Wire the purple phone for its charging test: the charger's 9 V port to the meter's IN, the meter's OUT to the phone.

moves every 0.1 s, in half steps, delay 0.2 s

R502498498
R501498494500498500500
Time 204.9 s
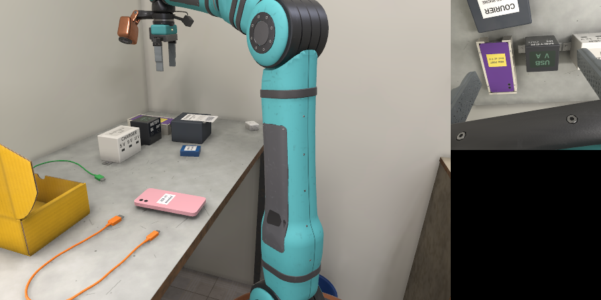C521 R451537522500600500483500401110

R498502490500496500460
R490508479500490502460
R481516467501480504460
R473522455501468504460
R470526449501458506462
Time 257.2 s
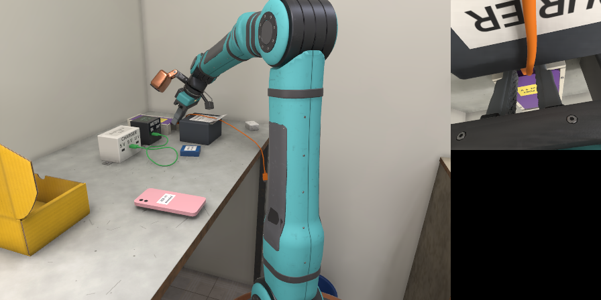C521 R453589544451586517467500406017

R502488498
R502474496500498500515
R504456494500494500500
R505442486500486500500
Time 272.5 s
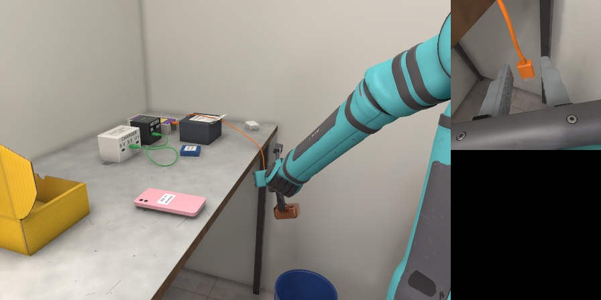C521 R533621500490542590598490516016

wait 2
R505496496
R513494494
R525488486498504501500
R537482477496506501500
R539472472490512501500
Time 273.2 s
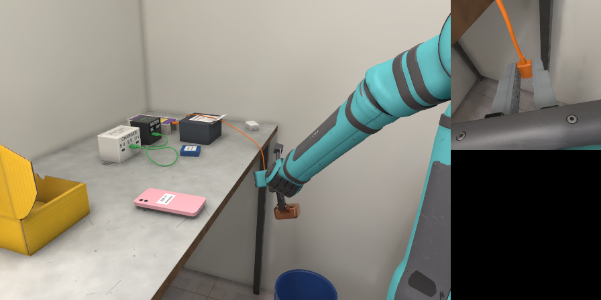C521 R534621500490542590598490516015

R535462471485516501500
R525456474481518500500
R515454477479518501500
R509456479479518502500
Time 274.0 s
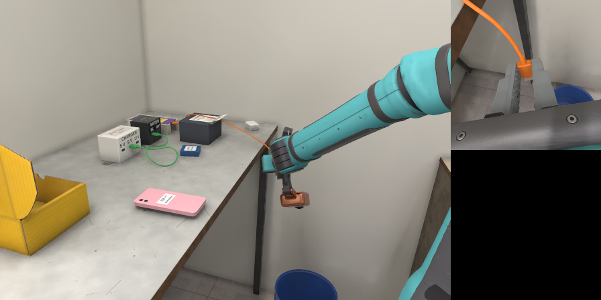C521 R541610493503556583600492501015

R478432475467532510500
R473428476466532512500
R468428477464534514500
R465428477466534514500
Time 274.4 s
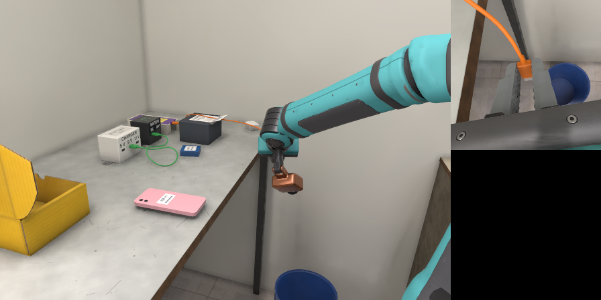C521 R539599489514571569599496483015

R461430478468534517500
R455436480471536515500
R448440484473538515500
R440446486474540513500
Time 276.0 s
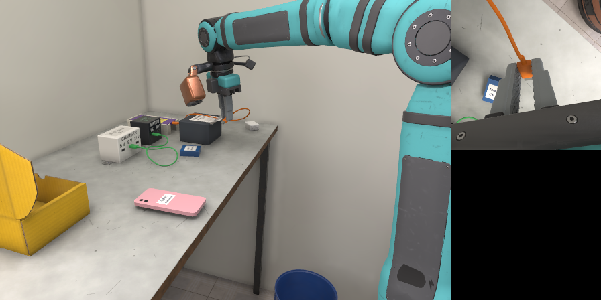C521 R499567484512599507549500413015

R420486527494544521500
R423494533495544522500
R424502539497544522500
R424508542500544522500
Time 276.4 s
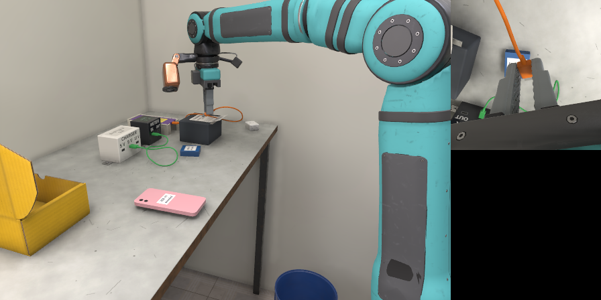C521 R484564489500600500522500402015

R424510545501544522500
R425514548502544522500
R425522554503542524500
R425536563506540526500
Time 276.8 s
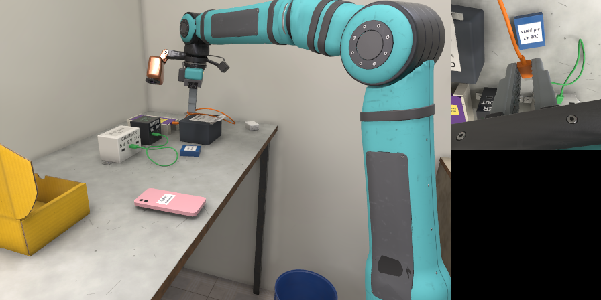C521 R472565495489599500499500400015

R425550573507536528500
R433564577508530527500
R442572575509522525500
R459572558507512519500
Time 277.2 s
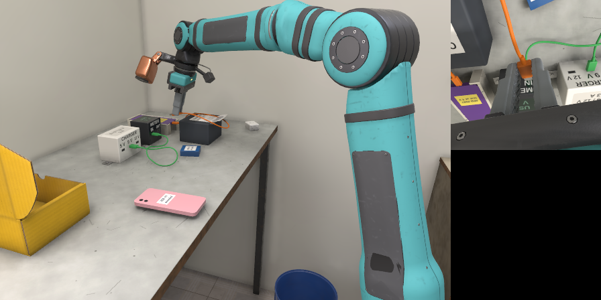C521 R458572507474596507473500404015

R473568540506504511500
R487556522
R495542509
R498524502502500502500
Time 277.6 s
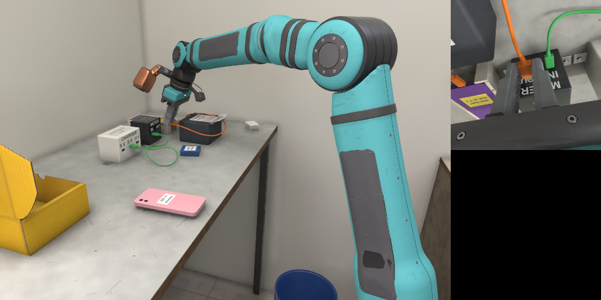C521 R451585517465593512467499406015

hold
R502502498
hold
R502498498
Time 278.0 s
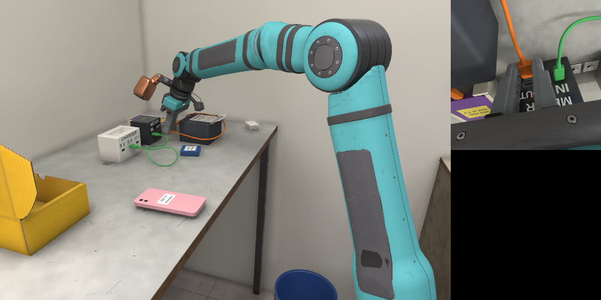C521 R450589518464593513467500406015

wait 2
R498496500
R497496504
R493496507
R491498507
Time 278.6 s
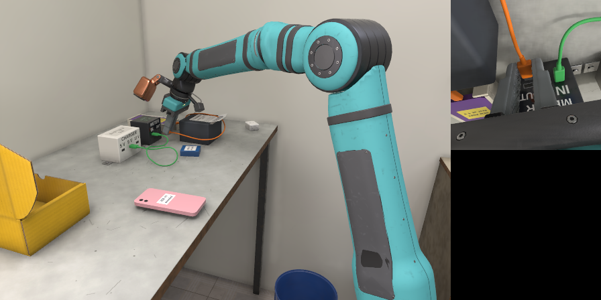C521 R450589518464593513467500406015

R489498506
R489496506
R488496504
R486496504
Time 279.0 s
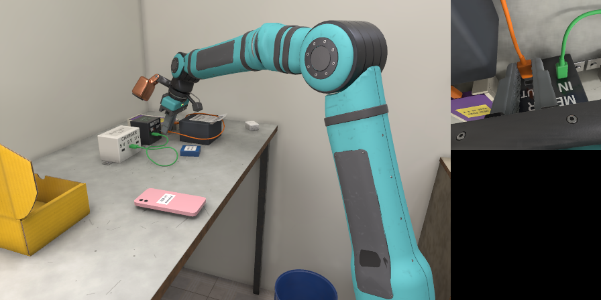C521 R448590520464593513467500406015

R484498504
R482498504
R480498505
R483498506
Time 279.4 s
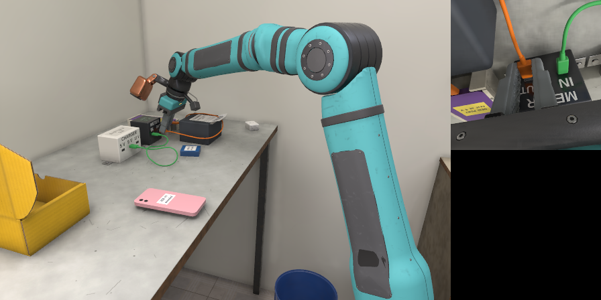C521 R446589520465593512467500406015

hold
hold
R488498504
hold
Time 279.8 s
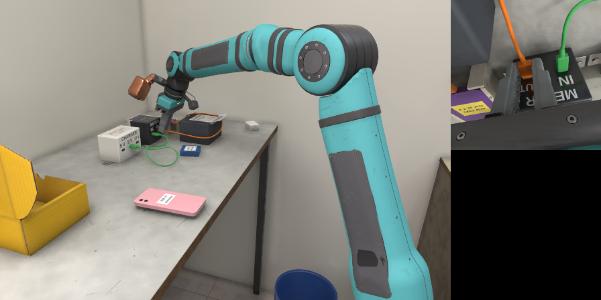C521 R445589521466593512467500406015

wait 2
R498498500
R504498497
R506498497
hold
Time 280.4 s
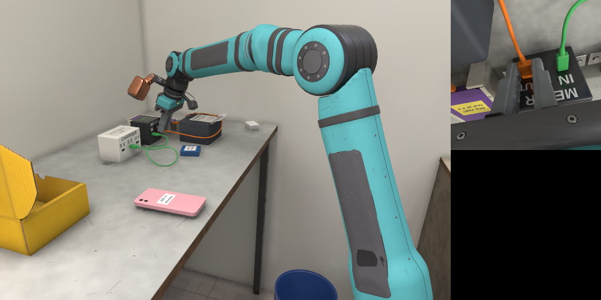C521 R445589521466593512467500406015

hold
R503496496500500500510
R503496496500500500506
hold
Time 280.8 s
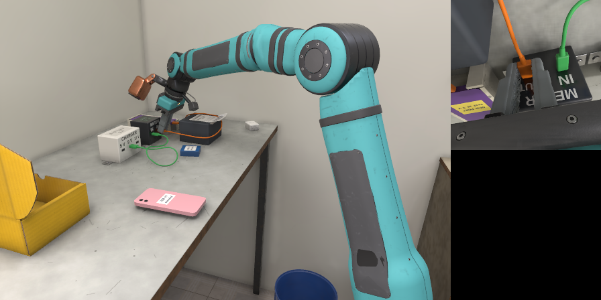C521 R445589521464592513467500406015

hold
hold
R502492500
R504486497
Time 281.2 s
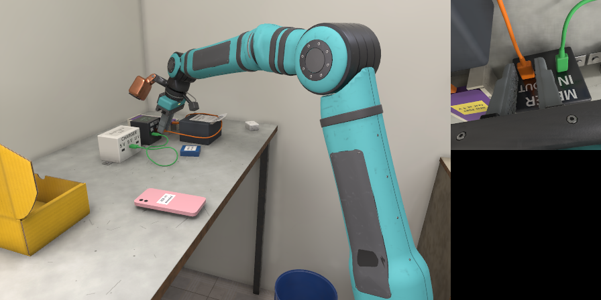C521 R446589520464592513467500406021

R508468497
R511448494
R521424491
R531410488500500500539
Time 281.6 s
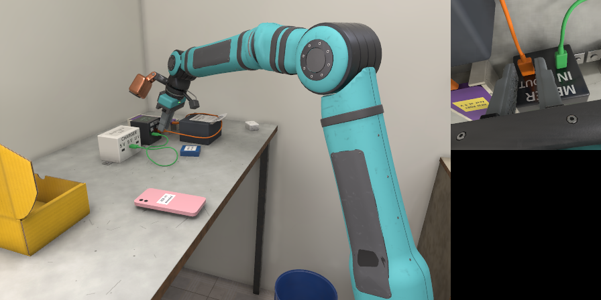C521 R446586520464593513467500406021

R544404484
R552402481
R556408479
R552420481
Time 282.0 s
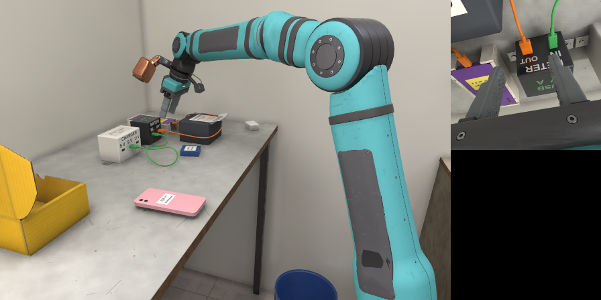C521 R451573519464592513467500406060

R538442485
R523464489
R511482494
hold
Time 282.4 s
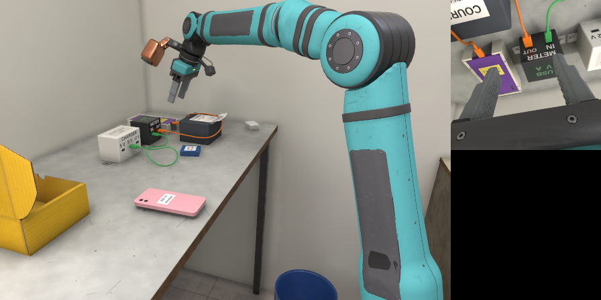C521 R459560516464592513467500406060

hold
hold
hold
hold
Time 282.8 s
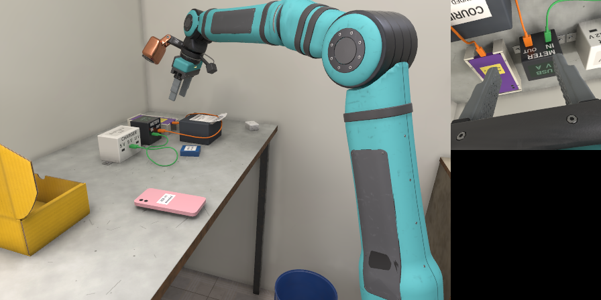C521 R460559516464593513467500406060

hold
hold
hold
hold
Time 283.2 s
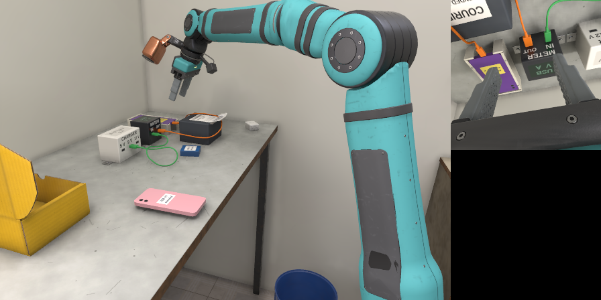C521 R460559516464593513467500406060

hold
hold
hold
hold
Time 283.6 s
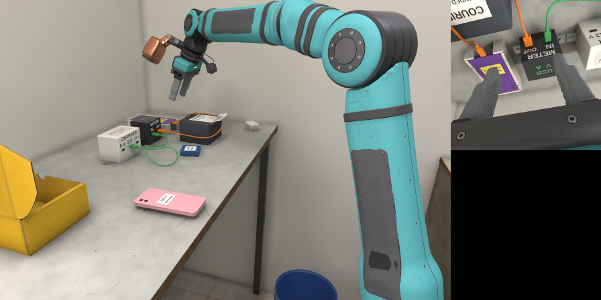C521 R460559516464593513467500406060

done
